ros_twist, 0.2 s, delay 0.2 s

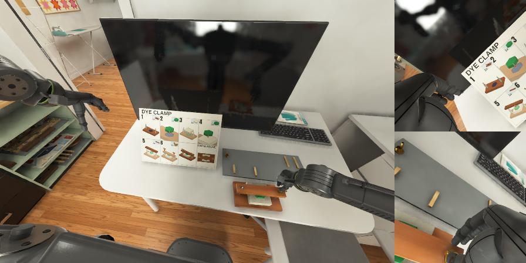R 399 -286 118, -21 5 -98, 96 -20 -22, 18, tips 14 29 104, 18 51 105, 2 67 111, -10 52 102, -23 54 92. L 404 401 382, 0 0 -100, -100 0 0, 81, tips 13 10 103, 18 -89 104, 3 -90 105, -11 -90 102, -24 -88 86. Base. Camera 133 15 663, 68 12 -72, 17 -99 0

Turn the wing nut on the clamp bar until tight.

right_twist: {linear: {x: -0.019, y: -0.013, z: 0.003}, angular: {x: -0.02, y: 0.00, z: 2.24}}
right_gripper: {position: 0.012}
right_thumb: {thumb_x: 0.000, thumb_y: 0.000, thumb_z: 0.000}
right_index: {index_x: 0.000, index_y: 0.000, index_z: 0.000}
right_middle: {middle_x: 0.001, middle_y: -0.010, middle_z: -0.006}
right_ring: {ring_x: 0.000, ring_y: 0.000, ring_z: 0.000}
right_little: {little_x: 0.000, little_y: 0.000, little_z: 0.000}
left_twist: {linear: {x: 0.000, y: 0.000, z: 0.000}, angular: {x: 0.00, y: 0.00, z: 0.00}}
left_gripper: {position: 0.081}
left_thumb: {thumb_x: 0.000, thumb_y: 0.000, thumb_z: 0.000}
left_index: {index_x: 0.000, index_y: 0.000, index_z: 0.000}
left_middle: {middle_x: 0.000, middle_y: 0.000, middle_z: 0.000}
left_ring: {ring_x: 0.000, ring_y: 0.000, ring_z: 0.000}
left_little: {little_x: 0.000, little_y: 0.000, little_z: 0.000}
cmd_vel: {linear: {x: 0.000, y: 0.000}, angular: {z: 0.00}}
